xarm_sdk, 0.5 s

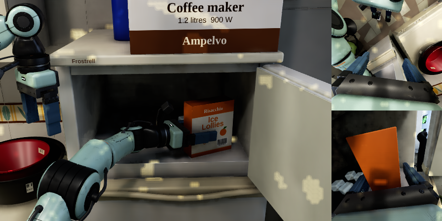R 690 -22 71, 92 -38 -7, -38 -93 0, 88. L 273 117 183, 0 0 -100, 0 100 0, 94. Camera -8 -548 455, 67 66 -35, 70 -72 -1
right.set_servo_cartesian([689.6, -22.1, 71.1, -179.9, -85.8, -22.2])
right.set_gripper_position(795)
left.set_servo_cartesian([273.2, 117.1, 183.0, 180.0, 0.0, -180.0])
left.set_gripper_position(850)

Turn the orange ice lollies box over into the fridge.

right.set_servo_cartesian([706.9, -28.3, 70.1, -175.8, -85.9, -26.3])
right.set_gripper_position(741)
left.set_servo_cartesian([273.3, 117.3, 183.0, 180.0, 0.0, -180.0])
